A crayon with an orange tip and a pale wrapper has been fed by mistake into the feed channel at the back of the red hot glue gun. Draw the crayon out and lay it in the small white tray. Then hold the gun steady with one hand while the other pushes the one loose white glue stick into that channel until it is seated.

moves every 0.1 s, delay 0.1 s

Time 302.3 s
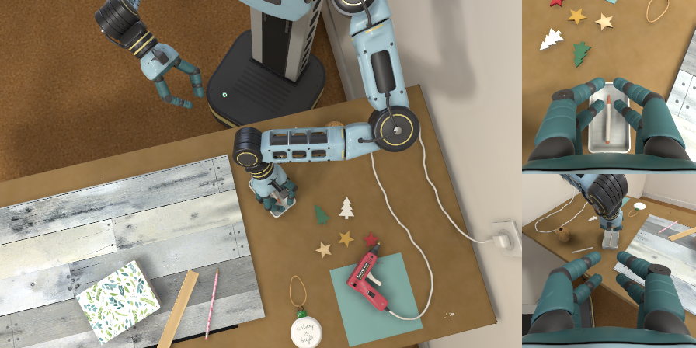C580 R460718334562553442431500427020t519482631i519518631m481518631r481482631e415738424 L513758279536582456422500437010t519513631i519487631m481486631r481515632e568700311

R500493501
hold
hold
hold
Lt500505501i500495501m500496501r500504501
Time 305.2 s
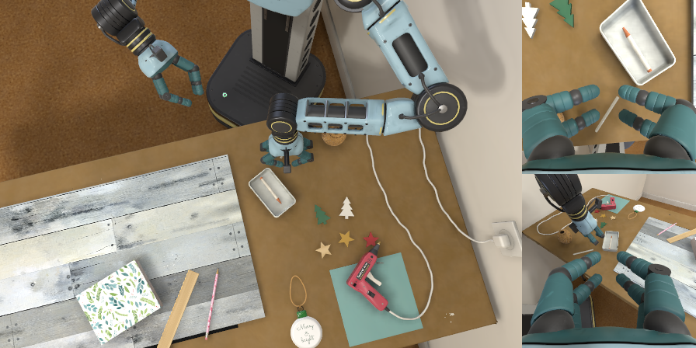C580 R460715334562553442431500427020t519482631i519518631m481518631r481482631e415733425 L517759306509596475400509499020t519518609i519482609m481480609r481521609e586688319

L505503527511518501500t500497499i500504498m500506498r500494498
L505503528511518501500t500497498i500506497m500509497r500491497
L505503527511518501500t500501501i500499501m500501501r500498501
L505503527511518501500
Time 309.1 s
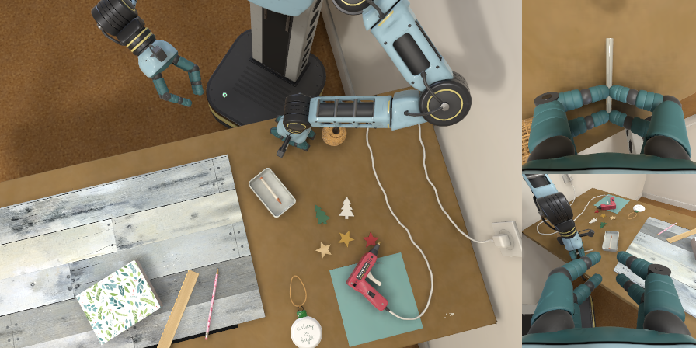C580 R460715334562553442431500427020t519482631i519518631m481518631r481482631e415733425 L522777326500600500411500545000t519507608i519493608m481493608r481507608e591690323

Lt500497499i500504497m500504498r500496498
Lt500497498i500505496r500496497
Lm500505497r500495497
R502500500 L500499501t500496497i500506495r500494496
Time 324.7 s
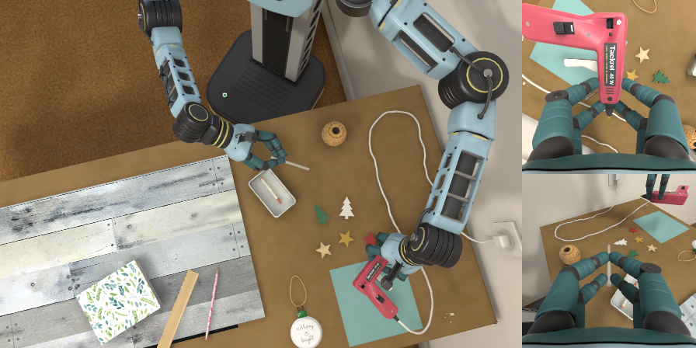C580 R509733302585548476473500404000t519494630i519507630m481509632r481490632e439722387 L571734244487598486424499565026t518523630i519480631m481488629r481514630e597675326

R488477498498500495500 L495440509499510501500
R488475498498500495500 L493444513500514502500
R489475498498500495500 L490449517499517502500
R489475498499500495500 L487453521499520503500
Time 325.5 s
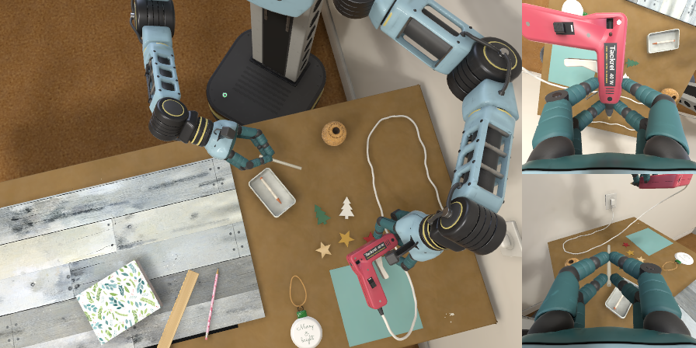C580 R501716299589538475472500404000t519494630i519507630m481509632r481490632e436720385 L564702254478597490454498589026t518523630i519480631m481488629r481514630e599670329

R489476498498500495500 L482508530499523504500
R489476498498501495500 L481513531499523504500
R491478498499501496500 L481515531499523504500
R492482498499500496500 L481515531499523504500
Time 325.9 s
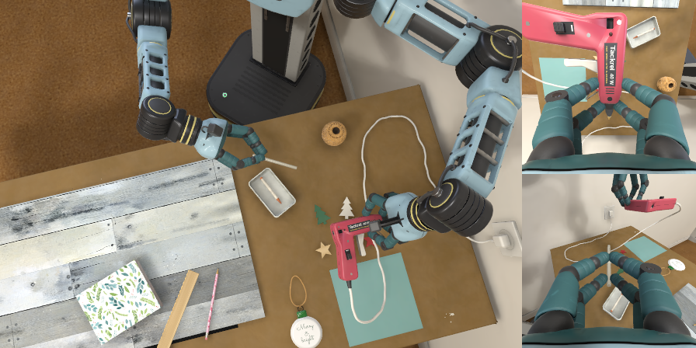C580 R498708298591532474472500404000t519494630i519507630m481509632r481490632e435718383 L558704264473596496479499598026t518523630i519481631m481488629r481514630e603669334

R497488498499500497500 L481515531499523504500e508500511
R501495499 L481515531499523504500e506502509
R505500499 L481515530499522504500
R507504499 L482514529499522504500
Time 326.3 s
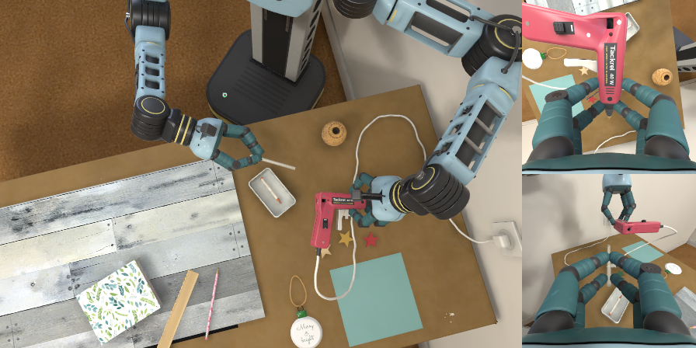C580 R497705297592529473472500404000t519494630i519507630m481509632r481490632e435717382 L552710274469595502506500600026t518523630i519481631m481488629r481514630e606669338

R507504499 L484512525499518503500
R505503500 L488509519500514503500
R503502501 L493505512500508502500
L497502507
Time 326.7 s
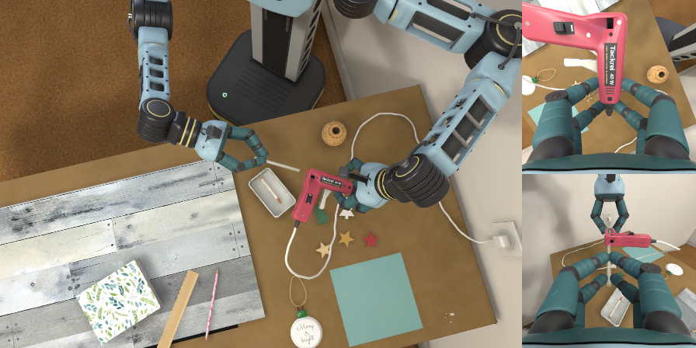C580 R499706296592529473472500404000t519494630i519507630m481509632r481490632e436717382 L547714281467594508526501597026t518523630i519481631m481488629r481514630e607669341

Lm500523488r500475487
hold
hold
R500498501500500501500
R501496501
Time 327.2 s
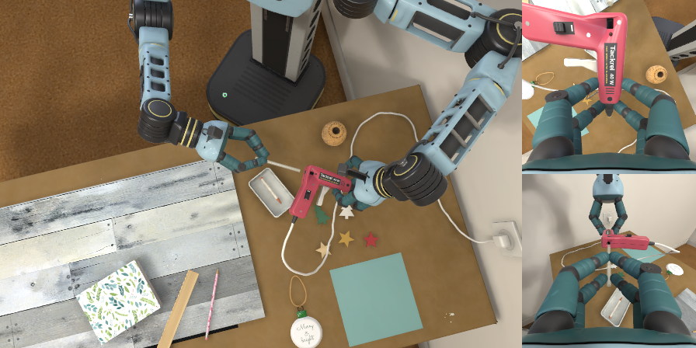C580 R499706296592529473472500404000t519494630i519507630m481509632r481490632e436717382 L546715282467594509528501596026t518523630i519481631m481488629r481514630e607669341

R503495501501500503500
R504494501501500504500
R504493501501500504500e496490493
R504493501501500504500e494490493
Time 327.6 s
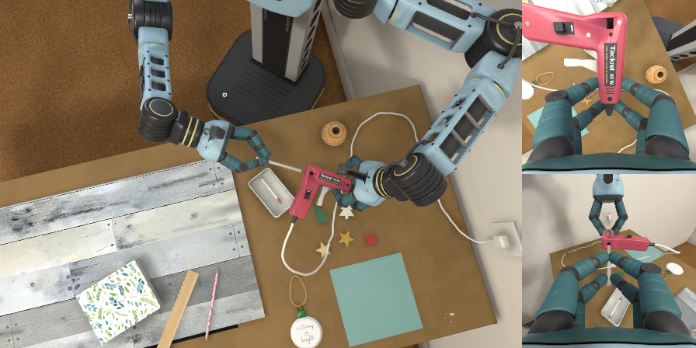C580 R500705296591532473472500404000t519494630i519507630m481509632r481490632e436715381 L546715282467594509528501596026t518523630i519481631m481488629r481514630e607669341

R503495501e493491494
R502498501e494493496
R501500501 Lt500480492i500535479
hold
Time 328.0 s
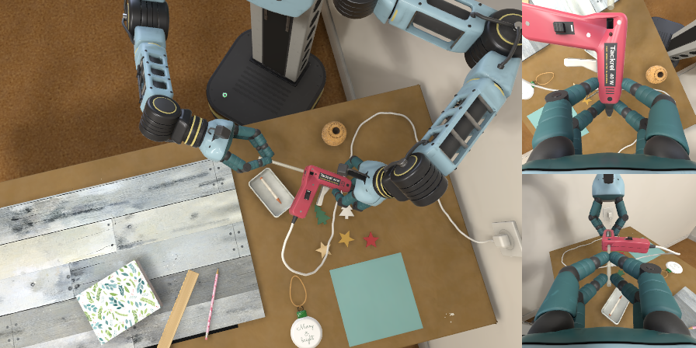C580 R501704296590535474472500404000t519494630i519507630m481509632r481490632e434713379 L546715282467594509528501596026t518523630i519481631m481488629r481514630e607669341

hold
hold
hold
R500499502
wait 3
R500500501 Lm500522489r500475488
R501501501
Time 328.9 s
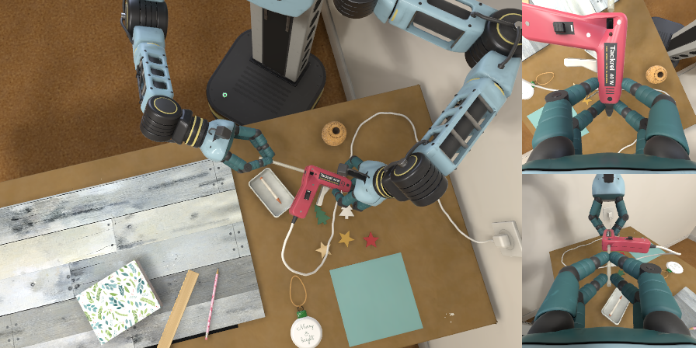C580 R502704296590535474472500404000t519494630i519507630m481509632r481490632e433712379 L546715282467594509528501596026t519523630i519481631m481488629r481514630e607668341

R502501501
R502501501
R502501501
R502502501
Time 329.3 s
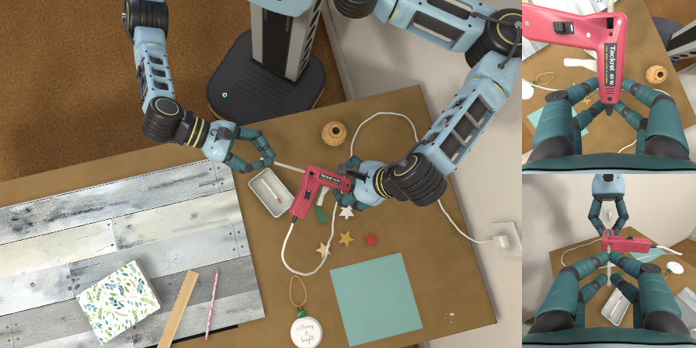C580 R502705295590535474472500404000t519494630i519507630m481509632r481490632e434712379 L546715282467594509528501596026t519523630i519481631m481488629r481514630e607668341

R502502501
R502502501
hold
R501500502
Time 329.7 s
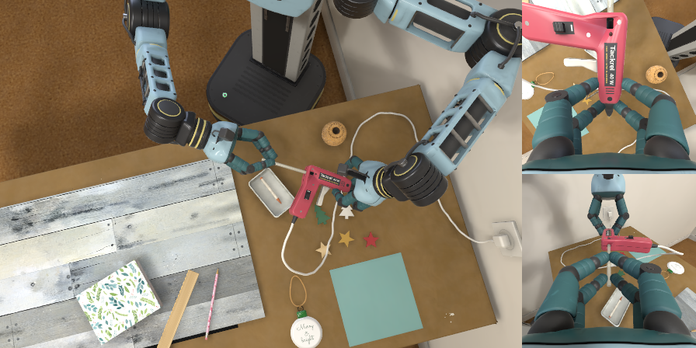C580 R503706295590535474472500404000t519494630i519507630m481509632r481490632e434712379 L546715282467594509528501596026t519523630i519481631m481488629r481514630e607668341

R501500502
hold
hold
hold
R501498501501500502500
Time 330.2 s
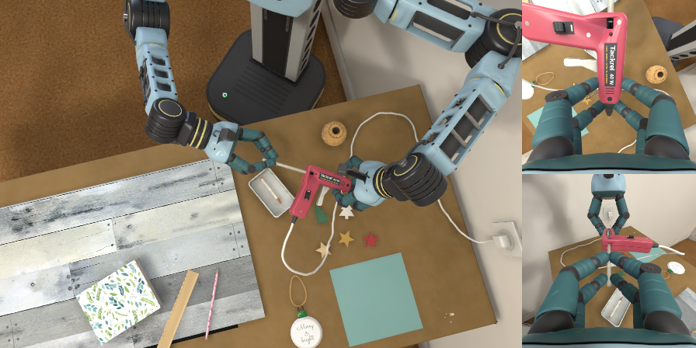C580 R504706295590535474472500404000t519494630i519507630m481509632r481490632e435713379 L546715282467594509528501596026t519523630i519481631m481488629r481514630e607668341

R502496501501500504500
R504494500501500506500
R505492500502500507500
R506492500502500508500
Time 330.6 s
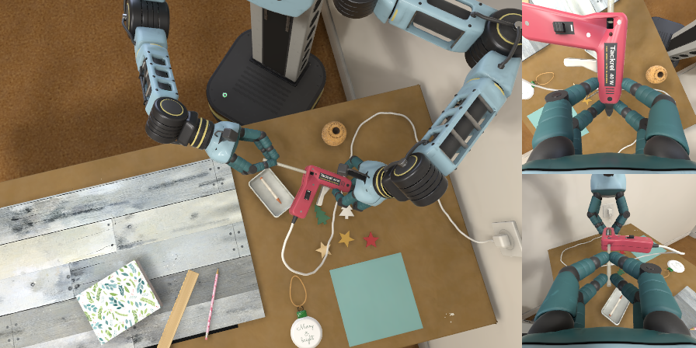C580 R504705295588539474472500404000t519494630i519507630m481509632r481490632e435711378 L546715282467594509528501596026t519523630i519481631m481488629r481514630e607668341

R506492500503500509500e498479487
R508493500502500509500e498478487 Li500535478r500476488
R509495499502500508500e499478488
R511498498e502483491
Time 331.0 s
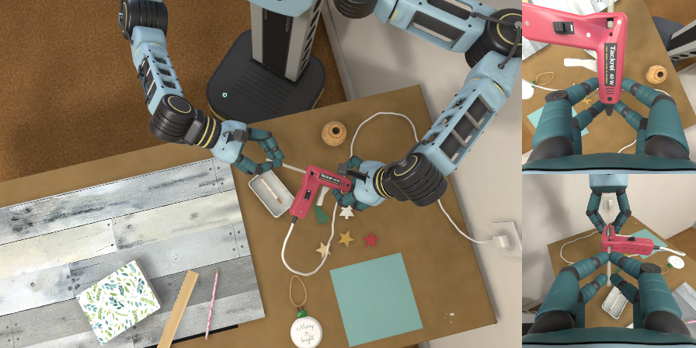C580 R506703294584549476472500404000t519494630i519507630m481509632r481490632e434705374 L546715282467594509528501596026t519523630i519481631m481488629r481514630e607668341

R513500498501500503500e504487493
R514502498e506490494
R514503498e507491495
R512503498e506492496
